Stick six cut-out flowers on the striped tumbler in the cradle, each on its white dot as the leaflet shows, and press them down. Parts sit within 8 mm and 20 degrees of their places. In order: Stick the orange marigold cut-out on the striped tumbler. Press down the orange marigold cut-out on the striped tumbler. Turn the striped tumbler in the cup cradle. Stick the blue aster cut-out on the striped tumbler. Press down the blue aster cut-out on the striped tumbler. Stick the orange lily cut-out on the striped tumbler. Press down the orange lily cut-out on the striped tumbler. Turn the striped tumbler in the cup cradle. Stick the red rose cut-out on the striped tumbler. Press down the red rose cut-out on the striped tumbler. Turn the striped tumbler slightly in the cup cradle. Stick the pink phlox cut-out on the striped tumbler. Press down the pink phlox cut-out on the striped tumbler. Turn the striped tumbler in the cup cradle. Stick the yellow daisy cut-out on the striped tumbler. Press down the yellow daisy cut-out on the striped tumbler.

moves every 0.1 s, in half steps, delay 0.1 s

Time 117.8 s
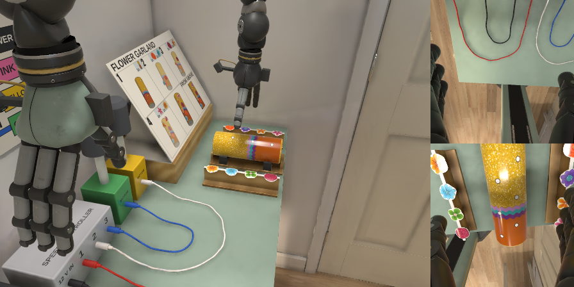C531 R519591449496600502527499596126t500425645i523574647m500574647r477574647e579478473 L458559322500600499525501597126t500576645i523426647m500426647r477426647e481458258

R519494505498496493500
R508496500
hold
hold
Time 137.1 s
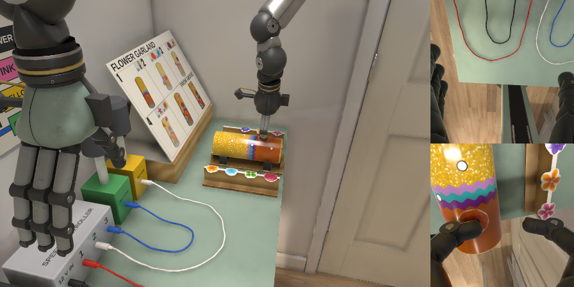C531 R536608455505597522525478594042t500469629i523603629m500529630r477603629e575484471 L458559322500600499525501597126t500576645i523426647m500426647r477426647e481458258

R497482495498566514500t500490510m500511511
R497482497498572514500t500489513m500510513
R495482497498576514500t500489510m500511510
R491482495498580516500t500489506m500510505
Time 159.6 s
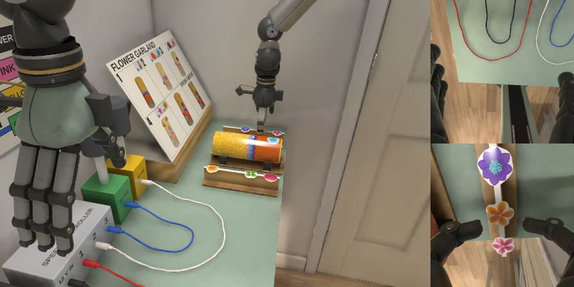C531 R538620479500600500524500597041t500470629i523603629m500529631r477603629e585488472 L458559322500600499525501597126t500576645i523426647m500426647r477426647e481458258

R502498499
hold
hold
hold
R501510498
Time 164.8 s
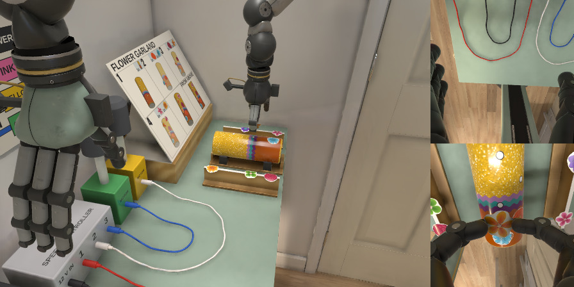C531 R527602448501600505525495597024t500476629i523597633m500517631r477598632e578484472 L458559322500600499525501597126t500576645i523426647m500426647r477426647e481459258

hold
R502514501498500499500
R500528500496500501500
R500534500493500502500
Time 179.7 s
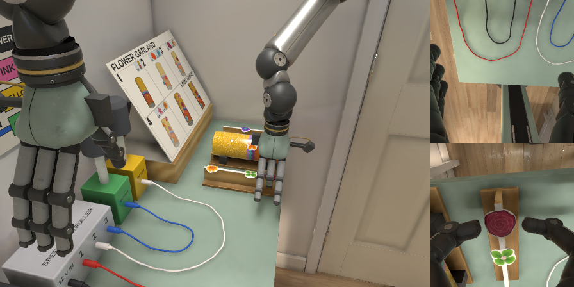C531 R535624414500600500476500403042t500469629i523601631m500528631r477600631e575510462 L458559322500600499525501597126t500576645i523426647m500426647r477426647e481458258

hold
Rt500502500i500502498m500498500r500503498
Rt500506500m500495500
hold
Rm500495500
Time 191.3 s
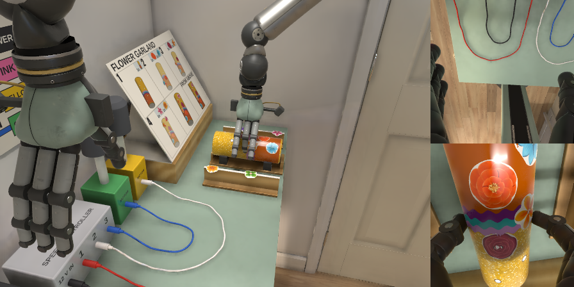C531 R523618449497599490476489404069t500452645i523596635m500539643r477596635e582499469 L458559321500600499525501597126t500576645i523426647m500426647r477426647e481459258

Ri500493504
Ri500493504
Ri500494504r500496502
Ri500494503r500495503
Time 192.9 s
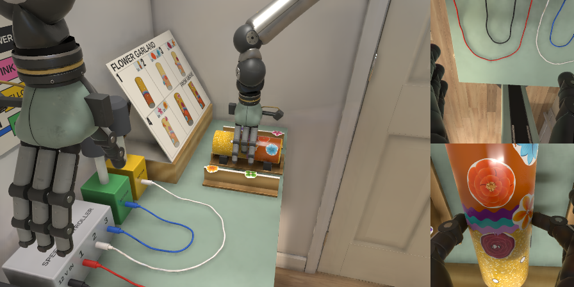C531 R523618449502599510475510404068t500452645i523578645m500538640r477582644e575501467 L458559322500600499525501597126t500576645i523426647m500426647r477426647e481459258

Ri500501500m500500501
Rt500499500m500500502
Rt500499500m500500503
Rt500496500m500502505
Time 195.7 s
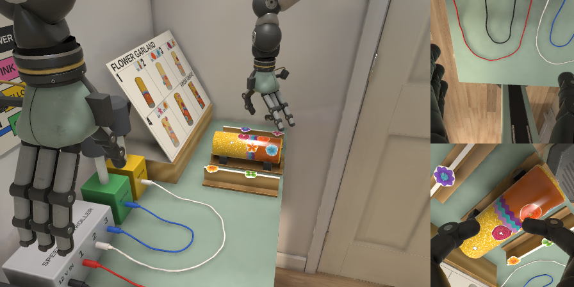C531 R533600459500600499569499427044t500466633i523600631m500528630r477601630e593486473 L458559322500600499525501597126t500576645i523426647m500426647r477426647e481458258

R541502534500396500500t500504497
R540502536499394502500t500501500i500499501m500497499r500499501
R542504536499394502500t500499499i500500501m500499500r500500501
R541512534502394501500t500502499
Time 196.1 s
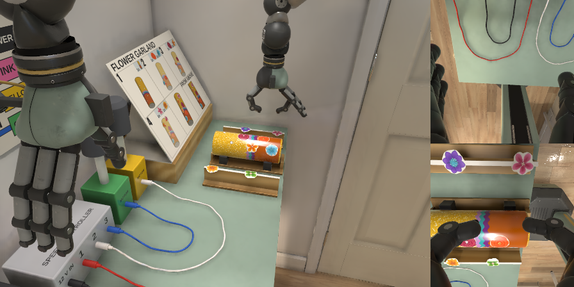C531 R541600467500600499600500495042t500468629i523603629m500528630r477603629e600482474 L458559322500600499525501597126t500576645i523426647m500426647r477426647e481458258

R537520531502394501500m500501501
R529528524500398500500t500502500
R522534518500404500500i500501499m500501500r500501499
R514538510500408500500
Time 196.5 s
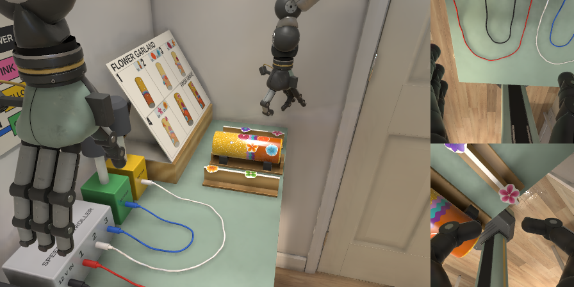C531 R549605474501600500574500567041t500469629i523602630m500528631r477602630e604481474 L458559322500600499525501597126t500576645i523426647m500426647r477426647e481458258

R508540502500418500500
R504540499499448502500
R502538499501480502500e471516499
R502536499502496501500e474520497
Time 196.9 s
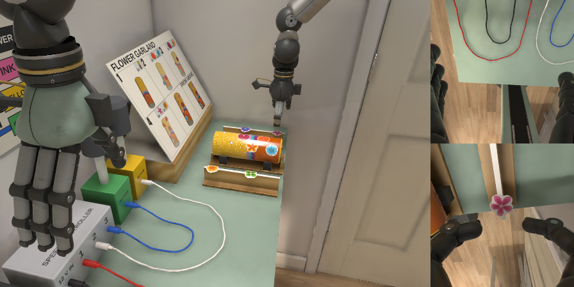C531 R551614475500600500527500596041t500470629i523602630m500528631r477601630e601485474 L458559322500600499525501597126t500576645i523426647m500426647r477426647e481459258

R499530498e478520496
R503520497
hold
hold
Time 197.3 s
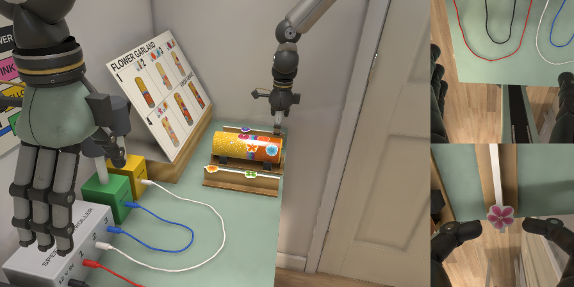C531 R550621475500600500525500597041t500470629i523602630m500528631r477601630e596488473 L458559322500600499525501597126t500576645i523426647m500426647r477426647e481459258

hold
hold
hold
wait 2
R501508498
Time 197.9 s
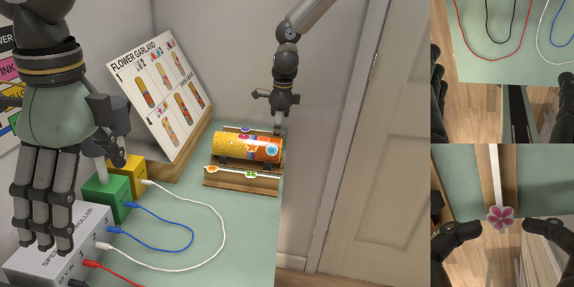C531 R551621475500600500525500597041t500470629i523602630m500528631r477601630e596488473 L458559322500600499525501597126t500576645i523426647m500426647r477426647e481459258

R501520498
R501518496
R499508496
R501500498
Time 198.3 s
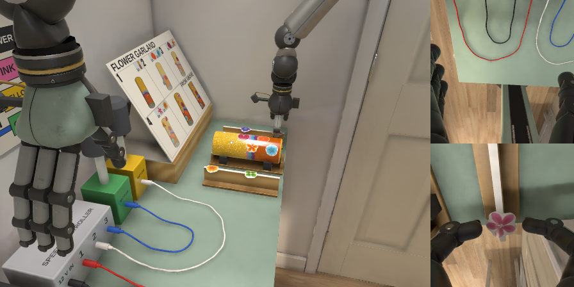C531 R550624475500600500525500597041t500470629i523602630m500528631r477601630e595490473 L458559322500600499525501597126t500576645i523426647m500426647r477426647e481459258

hold
R502498499t500502500i500501499m500498500
Rt500505500m500495500
Rt500505500
Rt500504500m500495500
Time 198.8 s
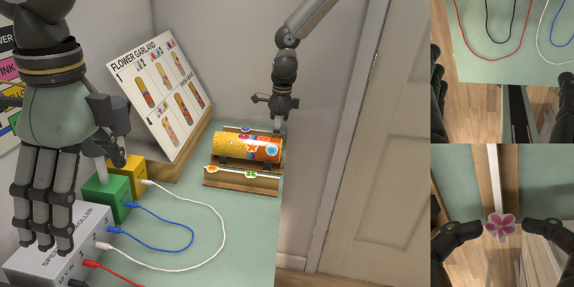C531 R550625475500600500525500597038t500471629i523601631m500527631r477601630e594491473 L458559322500600499525501597126t500576645i523426647m500426647r477426647e481459258

Rt500503500m500495500
Rt500503500m500495500
Rt500498500m500495500
Rt500499499m500499499r500501499
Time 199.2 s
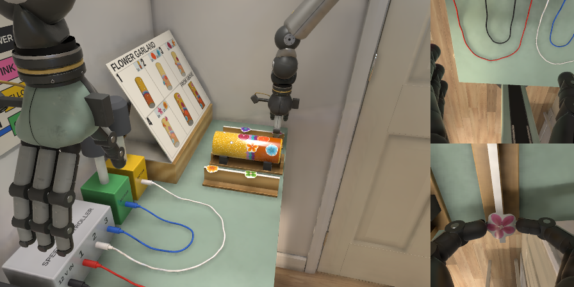C531 R550624475500600500525500597028t500475629i523601631m500521631r477601630e594491473 L458559322500600499525501597126t500576645i523426647m500426647r477426647e481459258

Rt500500499i500500499m500498499r500499500
Rt500502499i500499501m500497499r500498501
Ri500499501r500499501
Rr500501499
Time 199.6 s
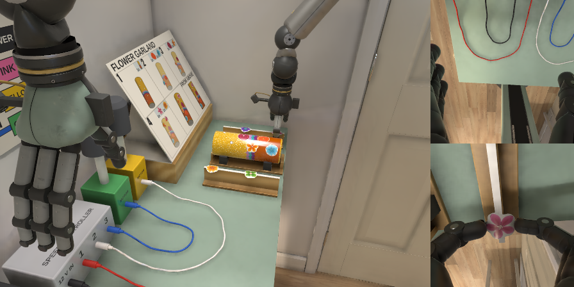C531 R550625475500600500525500597028t500475628i523599633m500520630r477597634e594491473 L458559322500600499525501597126t500576645i523426647m500426647r477426647e481459258

Rr500502498
Ri500499500r500501499
Rr500498501
R501496498m500498499
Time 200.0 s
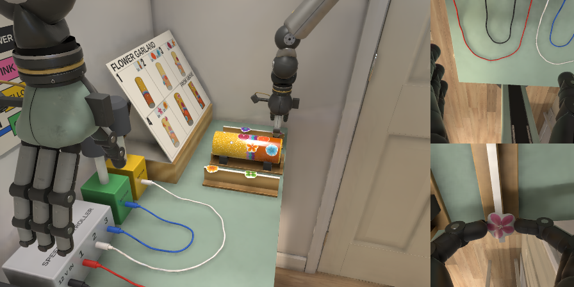C531 R550624475500600500525500597027t500475628i523598633m500520630r477598633e594491473 L458559322500600499525501597126t500576645i523426647m500426647r477426647e481459258

Ri500499501
Rm500498500
R502496499t500501500r500501500
R502494499
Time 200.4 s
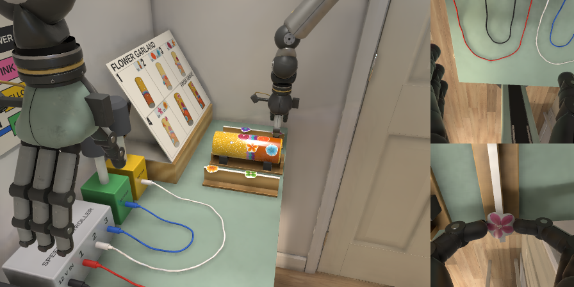C531 R550624475500600500525500597026t500475628i523597634m500519630r477596634e594490473 L458559322500600499525501597126t500576645i523426647m500426647r477426647e481459258

R502490499
R501484498t500502500i500501499r500501499
R501462498r500502498
R499440496498500501500
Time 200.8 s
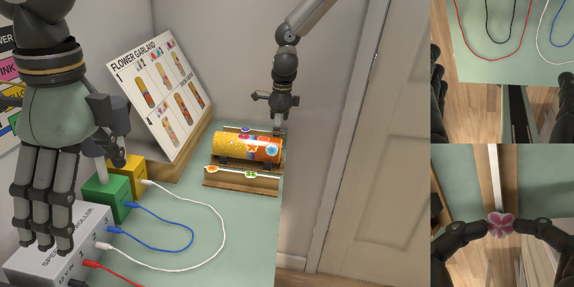C531 R550622475500600500525500597025t500476629i523597634m500518631r477597634e596489473 L458559322500600499525501597126t500576645i523426647m500426647r477426647e481459258

R493428494
R482428489498500499500
R459442476496500499500
R433460465
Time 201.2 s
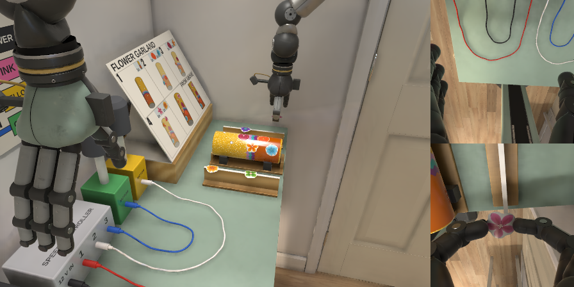C531 R547607474499600499525501597025t500476629i523598633m500519631r477596635e602483474 L458559322500600499525501597126t500576645i523426647m500426647r477426647e481459258

R416474459496500501500
R414486458
R414492458498500499500
R418496457498498499500e421518487
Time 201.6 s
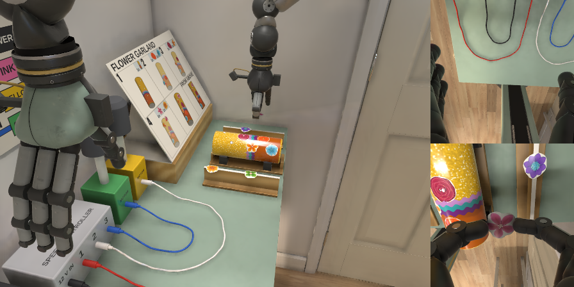C531 R529602466499600496525504597025t500476629i523598633m500519631r477596635e592485474 L458559322500600499525501597126t500576645i523426647m500426647r477426647e481459258

R422498460498500501500e426516484
R429498464498500501500e432516482
R435498466498500501500e435516480
R444498470
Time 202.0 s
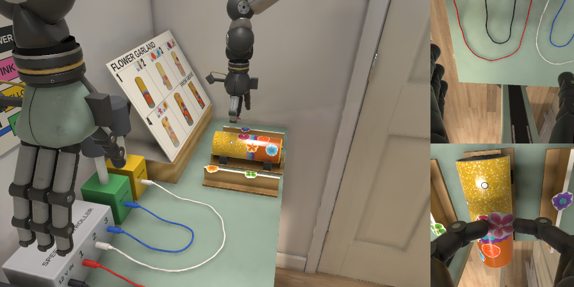C531 R512602458499600494525506597025t500476629i523598633m500519631r477596635e577489471 L458559322500600499525501597126t500576645i523426647m500426647r477426647e481458258

R466498480
hold
hold
hold
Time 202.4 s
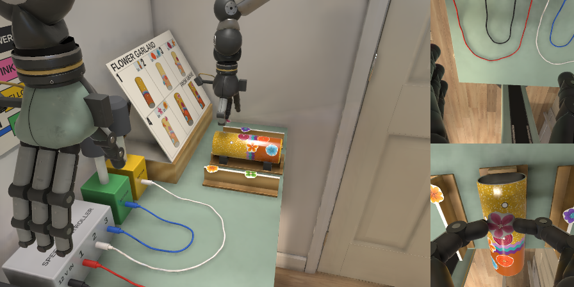C531 R506602455499600494525506597025t500476629i523598633m500519631r477596635e569490468 L458559322500600499525501597126t500576645i523426647m500426647r477426647e481459258

hold
R500514500
R496530499498500499500
R496536499
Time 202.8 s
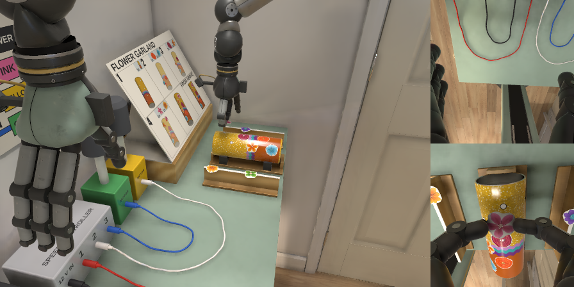C531 R506605455499600493525507597025t500476629i523598633m500519631r477596635e569491468 L458559322500600499525501597126t500576645i523426647m500426647r477426647e481458258

R496532499499500502500
R499526498
R502516499
R502508499
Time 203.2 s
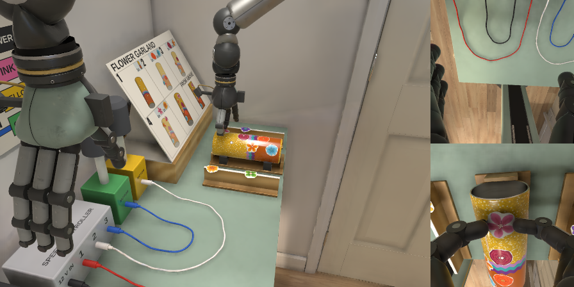C531 R505612455498600493525508597025t500476629i523598633m500519631r477596635e566495466 L458559322500600499525501597126t500576645i523426647m500426647r477426647e481459258

R502504499500500500500r500504497
Rt500500499i500501499m500500499
R501500496t500498500i500503497m500504500r500506494
R501498496t500496500i500505496m500507500r500504496
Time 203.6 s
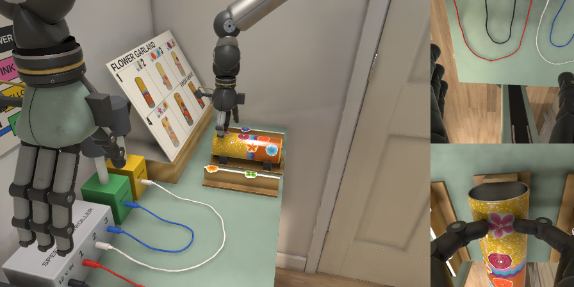C531 R505613455498600492525508597025t500476629i523598633m500519630r477598633e566496466 L458559322500600499525501597126t500576645i523426647m500426647r477426647e481458258

Rm500507500r500504496
Rr500502498
hold
hold
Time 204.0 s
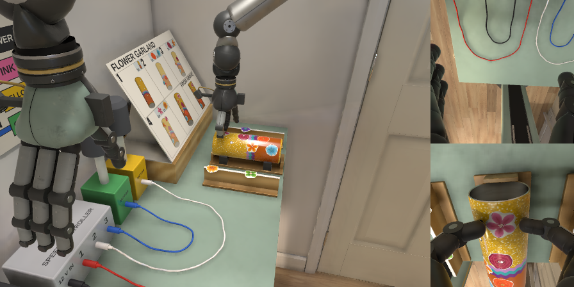C531 R505613455498600492525508597035t500473629i523603629m500526630r477597634e566496465 L458559322500600499525501597126t500576645i523426647m500426647r477426647e481459258

Rr500505495
R502496499t500497500m500503500
R502494499
R502490499m500502500
R502486499
hold
